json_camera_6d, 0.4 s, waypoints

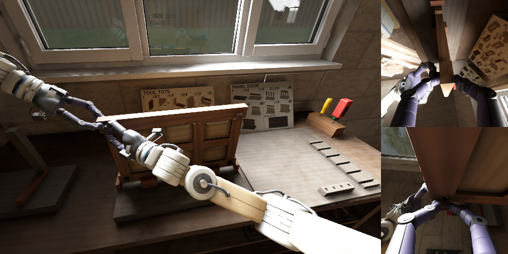R -240 16 471, -84 -31 45, 1 81 59, 9, tips 0 -12 144, 0 13 145. L -270 -15 476, 68 46 57, -21 -62 76, 19, tips 0 23 145, 0 -13 145. Base. Head -12 34. Camera 607, 0 -82 -57
{"right": {"position": [-0.240, 0.016, 0.471], "rotation": [0.548, -0.497, 0.673, 0.012, 0.809, 0.587], "gripper": 0.009, "thumb": [0.000, -0.012, 0.144], "index": [0.000, 0.013, 0.145]}, "left": {"position": [-0.270, -0.015, 0.476], "rotation": [-0.699, 0.636, 0.328, -0.211, -0.620, 0.755], "gripper": 0.019, "thumb": [0.000, 0.023, 0.145], "index": [0.000, -0.013, 0.145]}, "base": [0.000, 0.000, 0.000], "head": [-0.202, 0.599]}

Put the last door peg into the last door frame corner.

{"right": {"position": [-0.240, 0.006, 0.484], "rotation": [0.534, -0.511, 0.673, 0.022, 0.804, 0.594], "gripper": 0.000, "thumb": [0.000, 0.016, 0.127], "index": [0.000, -0.030, 0.116]}, "left": {"position": [-0.269, -0.011, 0.471], "rotation": [-0.699, 0.637, 0.325, -0.205, -0.613, 0.763], "gripper": 0.004, "thumb": [0.000, -0.009, 0.130], "index": [0.000, 0.018, 0.127]}, "base": [0.000, 0.000, 0.000], "head": [-0.202, 0.599]}
